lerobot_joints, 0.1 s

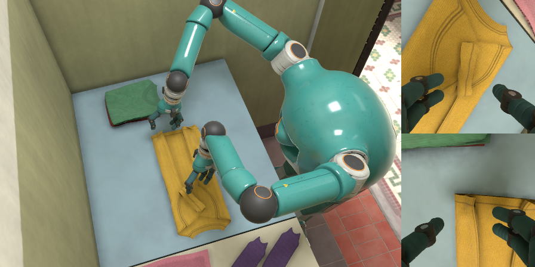R joints 137 72 -115 110 -87 57 58, 552 -206 85, 29 2 -96, -95 -10 -29, 60, tips 0 -39 146, 12 38 147, -12 38 147. L joints 131 46 -95 111 -92 85 126, 488 68 98, 30 22 -93, 76 53 37, 60, tips 0 39 146, 12 -38 147, -12 -38 147. Torso joints 398. Base. Camera 598 665 1340, -12 -53 -84, -97 23 -2
{"right_j1.pos": 136.8, "right_j2.pos": 71.8, "right_j3.pos": -114.9, "right_j4.pos": 110.1, "right_j5.pos": -86.6, "right_j6.pos": 57.5, "right_j7.pos": 57.8, "right_grip.pos": 47, "right_thumb_x.pos": 0.0, "right_thumb_y.pos": -38.9, "right_thumb_z.pos": 145.7, "right_index_x.pos": 11.5, "right_index_y.pos": 37.7, "right_index_z.pos": 147.1, "right_middle_x.pos": -11.5, "right_middle_y.pos": 38.2, "right_middle_z.pos": 146.8, "left_j1.pos": 131.3, "left_j2.pos": 46.5, "left_j3.pos": -94.7, "left_j4.pos": 110.9, "left_j5.pos": -91.6, "left_j6.pos": 85.4, "left_j7.pos": 126.2, "left_grip.pos": 48, "left_thumb_x.pos": 0.0, "left_thumb_y.pos": 39.2, "left_thumb_z.pos": 145.6, "left_index_x.pos": 11.5, "left_index_y.pos": -37.8, "left_index_z.pos": 146.7, "left_middle_x.pos": -11.5, "left_middle_y.pos": -38.0, "left_middle_z.pos": 146.9, "t1.pos": 397.6, "forward.pos": 0.0, "left.pos": 0.0, "turn_left.pos": 0.0}

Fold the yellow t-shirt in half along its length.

{"right_j1.pos": 136.0, "right_j2.pos": 68.4, "right_j3.pos": -113.1, "right_j4.pos": 102.7, "right_j5.pos": -77.8, "right_j6.pos": 62.4, "right_j7.pos": 50.5, "right_grip.pos": 48, "right_thumb_x.pos": 0.0, "right_thumb_y.pos": -39.7, "right_thumb_z.pos": 145.5, "right_index_x.pos": 11.5, "right_index_y.pos": 38.5, "right_index_z.pos": 147.1, "right_middle_x.pos": -11.5, "right_middle_y.pos": 38.9, "right_middle_z.pos": 146.8, "left_j1.pos": 129.2, "left_j2.pos": 50.1, "left_j3.pos": -92.0, "left_j4.pos": 106.6, "left_j5.pos": -85.8, "left_j6.pos": 83.6, "left_j7.pos": 117.9, "left_grip.pos": 48, "left_thumb_x.pos": 0.0, "left_thumb_y.pos": 40.0, "left_thumb_z.pos": 145.6, "left_index_x.pos": 11.5, "left_index_y.pos": -38.6, "left_index_z.pos": 146.4, "left_middle_x.pos": -11.5, "left_middle_y.pos": -38.8, "left_middle_z.pos": 146.6, "t1.pos": 397.5, "forward.pos": 0.1, "left.pos": 0.0, "turn_left.pos": 0.0}
